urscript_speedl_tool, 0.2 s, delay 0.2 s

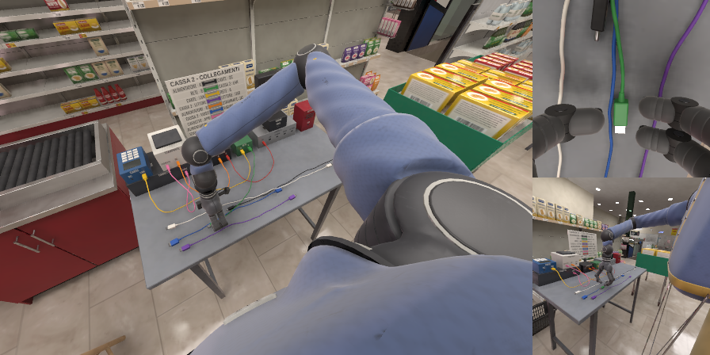R -220 754 400, -7 100 -6, 58 -1 -81, 29, tips 0 -27 158, 15 25 160, -15 25 160. Base. Head -36 50. Camera 787, 0 77 64, 100 0 0

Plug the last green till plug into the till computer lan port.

speedl(in_tool([0.001, 0.003, 0.034, 0.01, 0.02, -0.01]), a=5)
rq_move(215)
set_thumb([0.000, 0.000, -0.007])
set_index([0.000, -0.013, -0.008])
set_middle([0.000, -0.012, -0.008])
set_base([0.000, 0.000, 0.00])
set_head([0.00, 0.00])
